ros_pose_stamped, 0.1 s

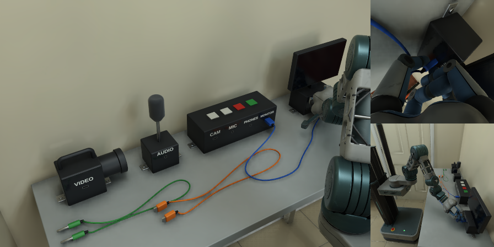R 674 -366 60, 72 -55 -43, 35 -25 90, 4, tips 0 -20 161, -16 0 129, 0 3 152, 22 0 97. Base. Camera -98 526 785, 72 -34 -60, -44 -90 -2
pose: {position: {x: 0.6736, y: -0.3663, z: 0.0602}, orientation: {x: 0.755, y: 0.378, z: 0.235, w: 0.481}}
gripper: {position: 0.0040}
thumb: {thumb_x: 0.0000, thumb_y: -0.0202, thumb_z: 0.1606}
index: {index_x: -0.0158, index_y: 0.0000, index_z: 0.1294}
middle: {middle_x: 0.0000, middle_y: 0.0027, middle_z: 0.1520}
ring: {ring_x: 0.0222, ring_y: 0.0000, ring_z: 0.0966}
base: {forward: 0.0000, left: 0.0000, turn_left: 0.000}

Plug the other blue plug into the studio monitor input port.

pose: {position: {x: 0.6755, y: -0.3661, z: 0.0621}, orientation: {x: 0.756, y: 0.379, z: 0.235, w: 0.479}}
gripper: {position: 0.0000}
thumb: {thumb_x: 0.0000, thumb_y: 0.0014, thumb_z: 0.1494}
index: {index_x: -0.0187, index_y: 0.0000, index_z: 0.1265}
middle: {middle_x: 0.0000, middle_y: -0.0107, middle_z: 0.1441}
ring: {ring_x: 0.0234, ring_y: 0.0000, ring_z: 0.0983}
base: {forward: 0.0001, left: 0.0000, turn_left: 0.000}
